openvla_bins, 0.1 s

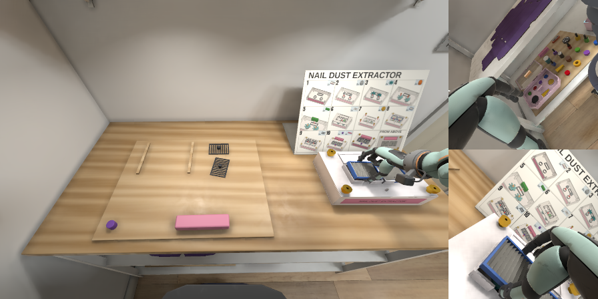R 427 58 507, -7 58 81, -1 -81 58, 34, tips 13 7 105, 13 70 105, 5 37 53. L -331 635 565, 0 66 75, 0 75 -66, 81, tips 13 10 103, 18 -89 104, 3 -89 105. Base. Head 0 38. Camera 1312, 0 -66 -75

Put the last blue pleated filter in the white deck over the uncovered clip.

129 128 128 128 128 128 61 128 128 128 128 128 128 128 128 128 128 128 128 128 128 128 255 128 128 128 128 128 128 128 128 128 128 128 128 128 128
